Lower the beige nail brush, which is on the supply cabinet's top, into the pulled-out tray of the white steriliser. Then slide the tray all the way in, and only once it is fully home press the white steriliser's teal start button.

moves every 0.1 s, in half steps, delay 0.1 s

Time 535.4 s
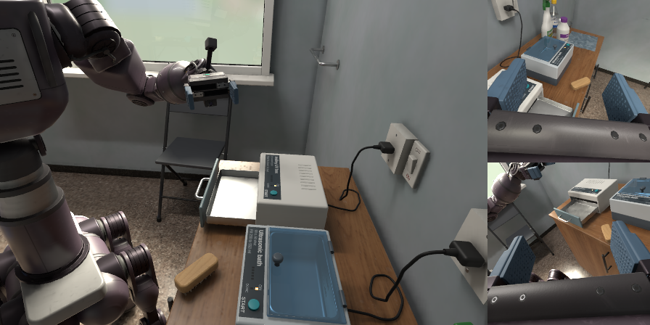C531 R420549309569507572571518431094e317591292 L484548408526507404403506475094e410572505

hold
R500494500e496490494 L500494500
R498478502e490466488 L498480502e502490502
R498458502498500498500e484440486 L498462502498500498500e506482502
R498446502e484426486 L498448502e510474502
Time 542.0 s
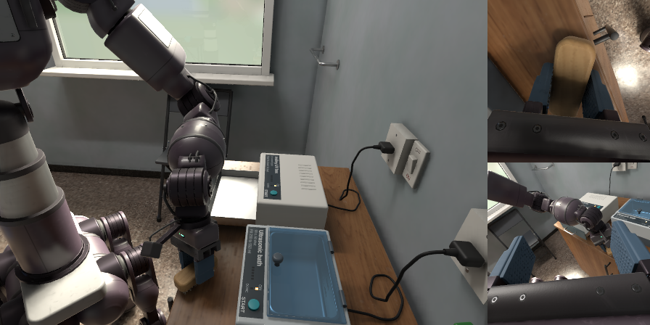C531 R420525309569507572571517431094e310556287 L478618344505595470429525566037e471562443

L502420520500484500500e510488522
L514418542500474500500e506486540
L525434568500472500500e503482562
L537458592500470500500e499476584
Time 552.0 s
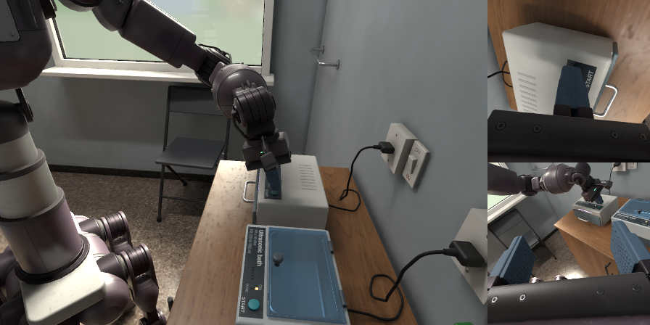C531 R420525309569507572571517431094e310556287 L520589380530595486406532514000e480544468

hold
hold
hold
L488486504500500500540e496502506
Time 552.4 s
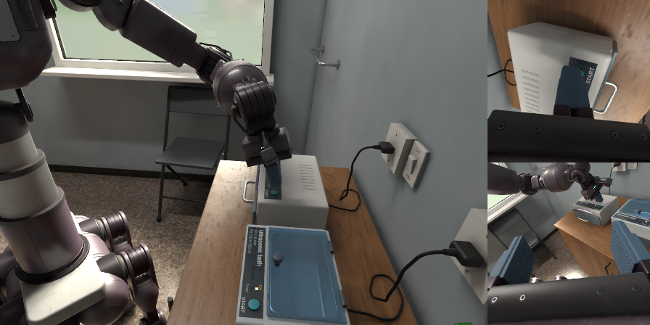C531 R420525309569507572571517431094e310556287 L520587380530595486406531514000e481542468

L472470506500500502540
L448458512500502502540
L428456517500502502540
L412464521500500504540
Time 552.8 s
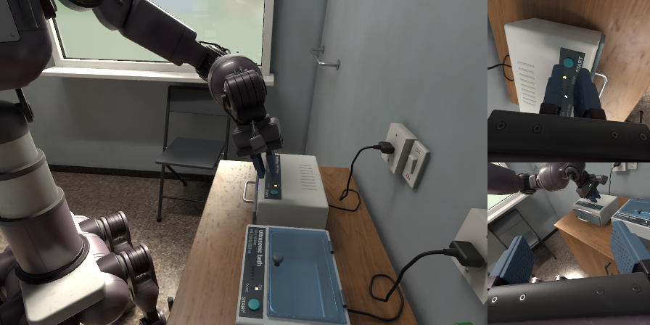C531 R420525309569507572571517431094e310556287 L515582381529595486406531515016e480542470

L404476523498500504540
L402486523500500504540e474508530
L408490521500500504535e474512526
L428492515
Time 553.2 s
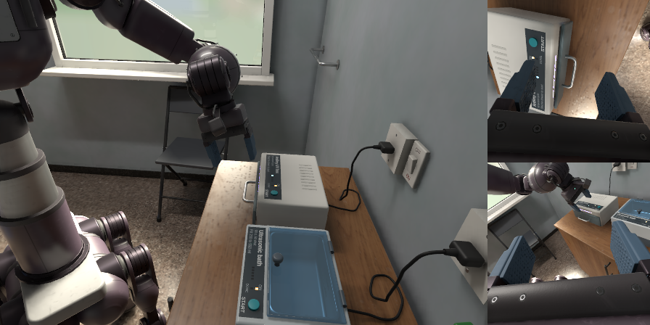C531 R420525309569507572571517431094e310556287 L496576385527595485405529515074e476541477

L452496512
L476498506
hold
hold
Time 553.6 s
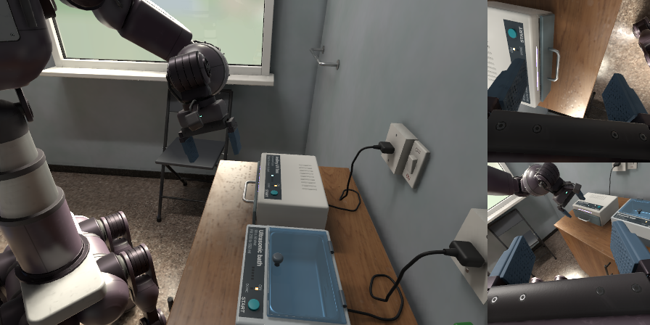C531 R420525309569507572571517431094e310556287 L485575388526596485405528514094e474542480

hold
hold
hold
hold
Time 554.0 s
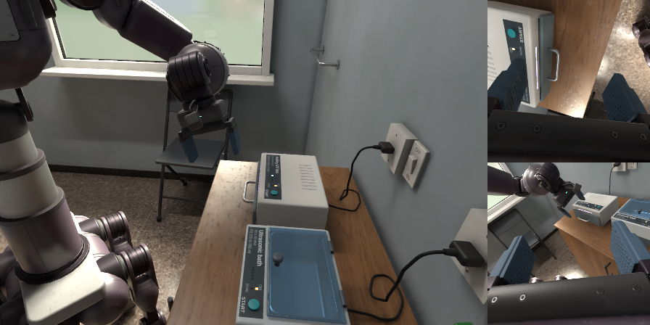C531 R420525309569507572571517431094e310556287 L485575388525596485405528514094e474542480

hold
hold
hold
hold
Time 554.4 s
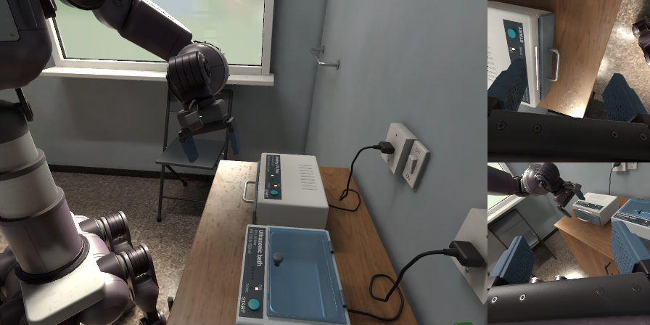C531 R420525309569507572571517431094e310556287 L485575388525596485405528514094e474542480

hold
hold
hold
hold
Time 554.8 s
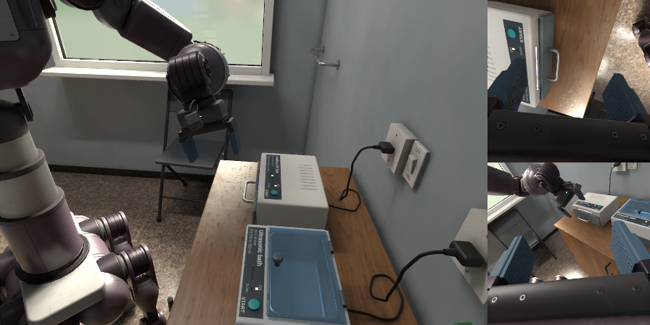C531 R420525309569507572571517431094e310556287 L485575388525596485405528514094e474542480

hold
hold
hold
hold
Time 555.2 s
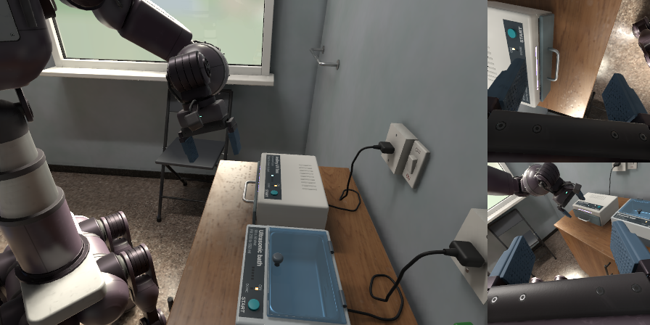C531 R420525309569507572571517431094e310556287 L485575388525596485405528514094e474542480

done
